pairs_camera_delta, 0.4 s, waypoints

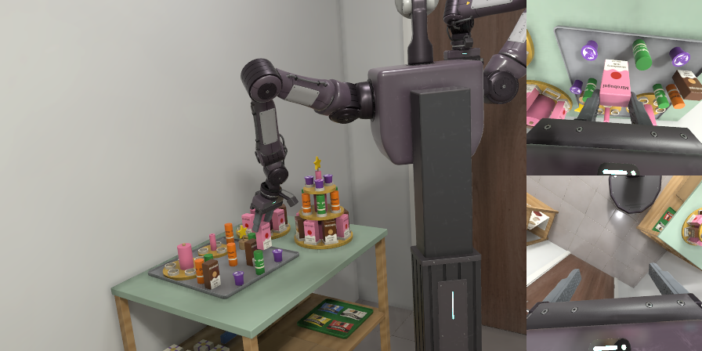R 696 -318 1897, 10 97 23, -99 10 1, 110. L -7 165 1794, -22 85 48, -64 24 -73, 43. Base. Camera 730, -10 -97 -23

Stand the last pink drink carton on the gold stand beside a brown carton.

R: position x=+1 y=+0 z=+0 | L: position x=+2 y=-55 z=+56 rotation rx=-0.1 ry=-0.5 rz=-0.1 grip=-3 | base forward=+0 left=+0 turn_left=+0.0
